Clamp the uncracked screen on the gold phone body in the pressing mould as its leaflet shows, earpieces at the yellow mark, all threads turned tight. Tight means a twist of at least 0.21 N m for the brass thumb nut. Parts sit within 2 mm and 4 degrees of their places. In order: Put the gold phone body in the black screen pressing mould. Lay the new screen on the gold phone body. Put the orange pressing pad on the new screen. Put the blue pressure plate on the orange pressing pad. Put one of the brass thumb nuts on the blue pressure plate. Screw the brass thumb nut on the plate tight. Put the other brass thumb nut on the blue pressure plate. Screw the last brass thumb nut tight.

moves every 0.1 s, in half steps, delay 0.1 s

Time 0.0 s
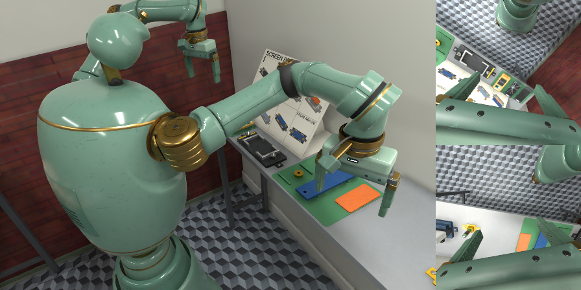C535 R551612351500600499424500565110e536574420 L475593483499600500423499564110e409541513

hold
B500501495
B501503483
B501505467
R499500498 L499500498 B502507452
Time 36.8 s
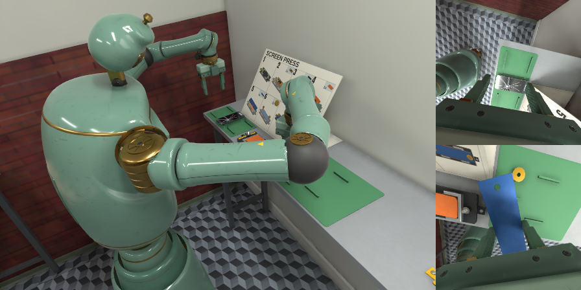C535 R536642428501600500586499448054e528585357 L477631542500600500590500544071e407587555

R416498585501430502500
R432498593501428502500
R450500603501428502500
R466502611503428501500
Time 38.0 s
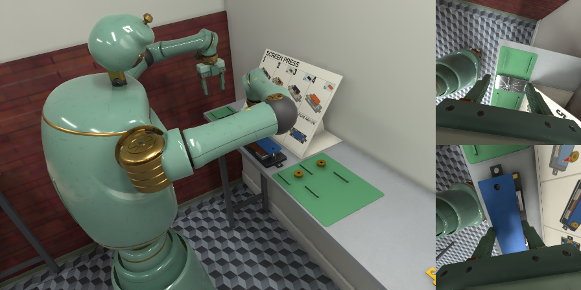C535 R519651470500600500590500543054e523586399 L478631542500600500590500544071e407587555

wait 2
R500498500
R502502499
R502506499
R499508498
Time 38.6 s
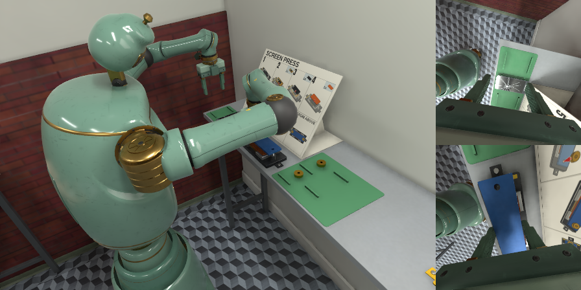C535 R519652470500600500590500543054e523587399 L477631542500600500590500544071e407587555

R497508499
R497508499
R500508500
R500508500
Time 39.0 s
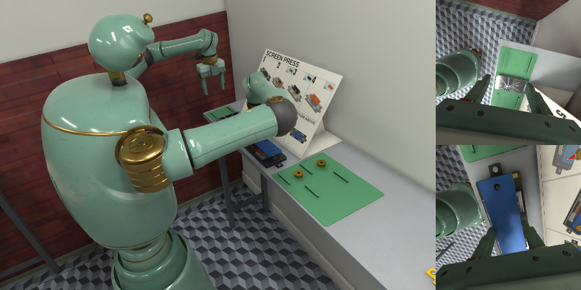C535 R519654470500600500590500543054e523588399 L477631542500600500590500544071e407587555

R499508498
R499506498
R499504498
hold
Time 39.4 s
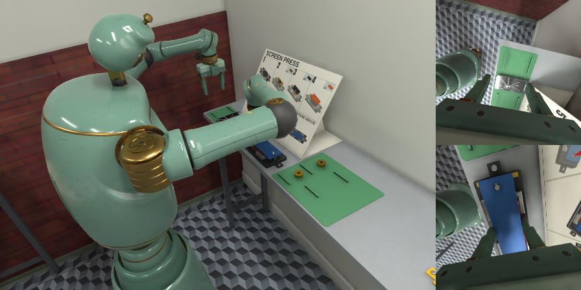C535 R519656470500600500590500543054e523589399 L477631542500600500590500544071e407587555

hold
hold
R500500500503500501513
hold
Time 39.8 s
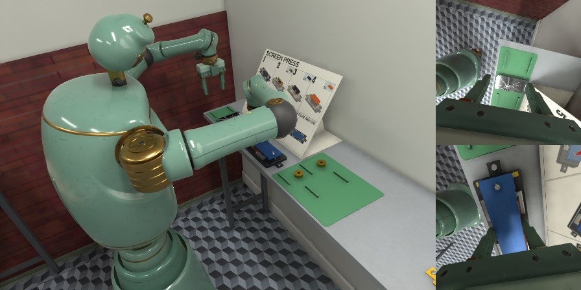C535 R519656470500600500590500543056e523589399 L477631542500600500590500544071e407587555

hold
hold
R497490499
R499476498
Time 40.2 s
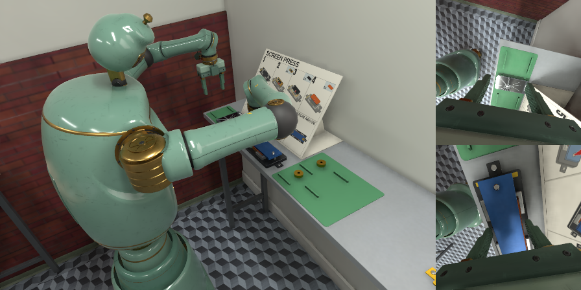C535 R519656470500600501590500543067e524589399 L477632542500600500590500544071e407587555

R513468479
R532468446498504501500
R551474414498508501500
R564484398500508500500e523492398
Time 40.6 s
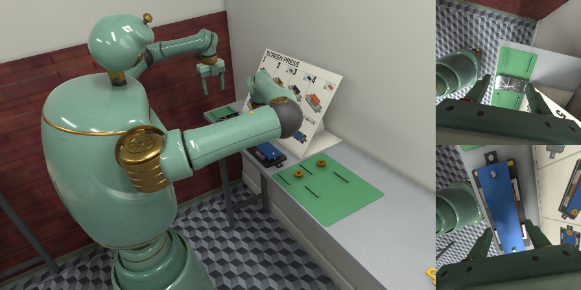C535 R523650463500600500591500541067e525586394 L477632542500600500590500544071e407587555

R569494389500510500481e518500391
R568502387499510498500
R562510394497510499500
R557520407498508501500
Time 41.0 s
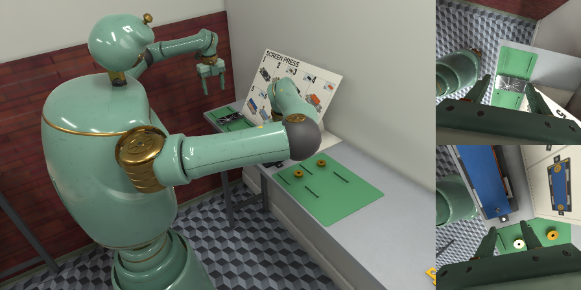C535 R537650440500600501594499535048e529585371 L477632542500600500590500544071e407587555

R543526432
R524530460500504500500
R510524483
R502516495
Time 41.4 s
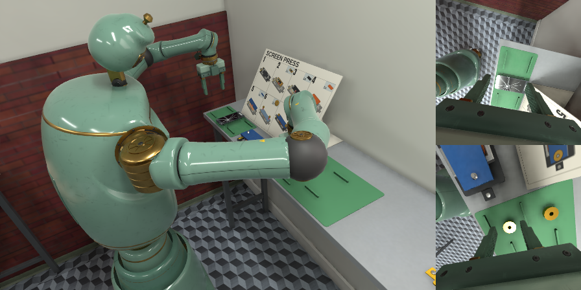C535 R544655428500600501595500532048e528587359 L477631542500600500590500544071e407587555

R499506498
hold
hold
hold
R502504495500502500500
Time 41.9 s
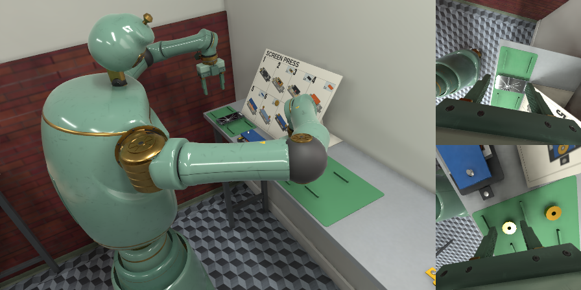C535 R544657427500600500595500532048e528588358 L477631542500600500590500544071e407587555

R503510492500504500500
R503512492500504500500
R500512496
R499508498
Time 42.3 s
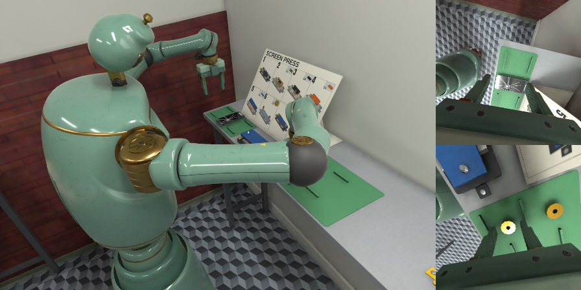C535 R545659426500600500596500529048e528590357 L477631542500600500590500544071e407587555

R500504500
R500502500
hold
hold
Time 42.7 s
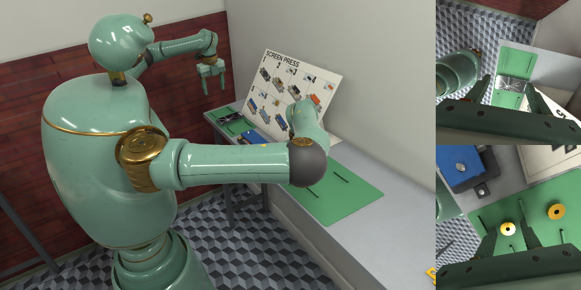C535 R545660426500600500596500529048e528590357 L477631542500600500590500544071e407587555

hold
R497498499500500500471
hold
R500498500
hold
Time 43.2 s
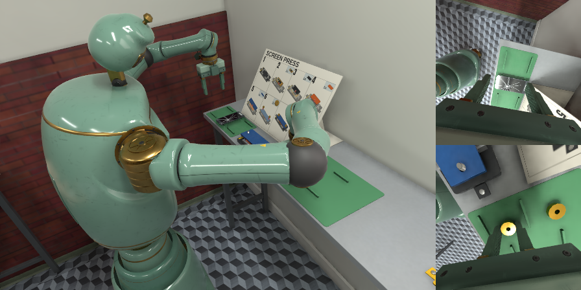C535 R545660426500600500596500529029e528590357 L477631542500600500590500544071e407587555

R500490500
R497478499
R493460509499492498500
R482442529499478498500
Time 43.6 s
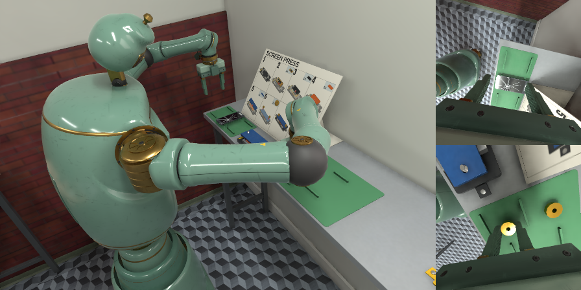C535 R545657426500600500595500530029e528589357 L477631542500600500590500544071e407587555

R466440555500456500500
R450458583500432500500
R440478601498418501500
R437490608500414500500
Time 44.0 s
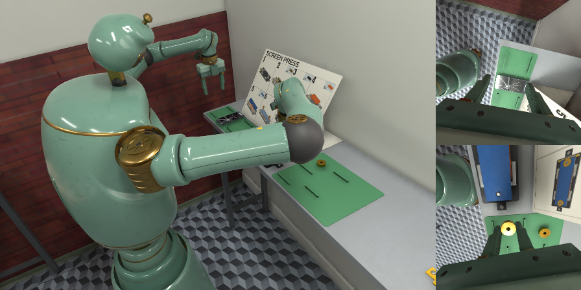C535 R537647440500600500578500563029e529583366 L477631542500600500590500544071e407587555

R436496607502416499500
R436498607502414499500
R435500609502412499500
R437500608503414501500
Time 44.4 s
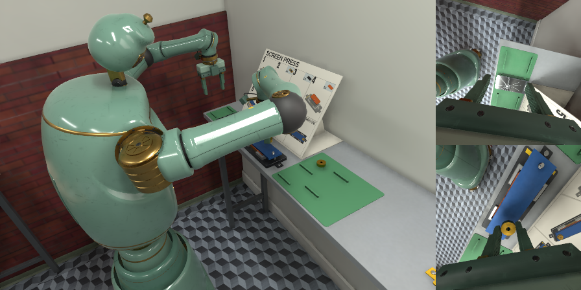C535 R525646463500600499526501597029e526580389 L477631542500600500590500544071e407587555

R440502601503418501500
R446504589503428501500
R459506569502446499500
R475508543502466499500
